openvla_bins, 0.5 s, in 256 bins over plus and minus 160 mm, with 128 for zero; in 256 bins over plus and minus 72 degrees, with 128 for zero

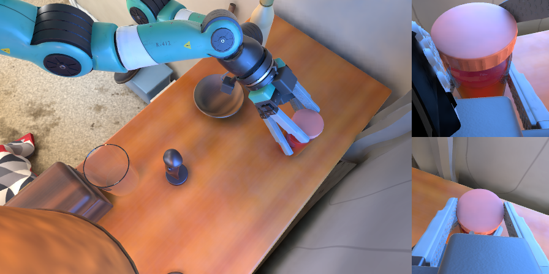R 198 -29 533, 72 55 43, -43 83 -35, 59. L 204 7 601, 53 82 21, -79 57 -25, 60. Base. Camera 600, 1 -38 -92

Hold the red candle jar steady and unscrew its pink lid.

129 128 127 128 100 59 157 128 128 128 128 128 128 162 128 128 128
